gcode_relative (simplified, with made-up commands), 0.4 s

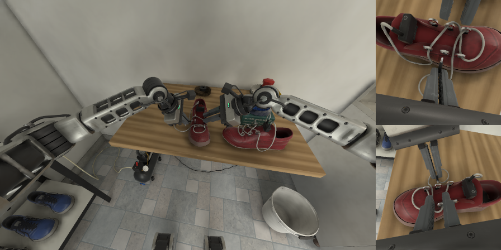R 497 -54 102, 25 73 -64, 94 -2 35, 15. L 513 31 64, 31 -40 -86, -94 2 -35, 4. Base. Camera 121 4 432, 71 3 -71, 5 -100 0

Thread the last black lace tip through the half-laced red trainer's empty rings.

T1 G91 G1 X0.8 Y4.0 Z-1.9
T2 G91 G1 X-0.5 Y-6.7 Z1.1 A-2.6 B-0.1 C-1.0 S0.0
